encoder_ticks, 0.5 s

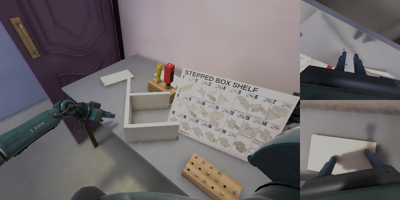R joints 46 88 -92 55 -60 29 -1, 299 -770 33, 29 -27 -92, -67 -74 0, 90. L joints 62 18 -79 60 -81 41 152, 596 -22 78, 23 -69 -68, 83 51 -23, 23. Torso joints 405. Base. Head -22 42. Camera 106 -29 580, 69 -28 -67, -37 -93 0
2568,3048,1000,2679,1361,2380,2040,90,2759,2248,1153,2731,1122,2516,3774,23,405,0,0,2048,1799,2526

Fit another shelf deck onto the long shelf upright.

2523,3041,992,2616,1498,2387,1910,90,2760,2246,1152,2731,1121,2517,3777,23,404,0,0,2048,1799,2526
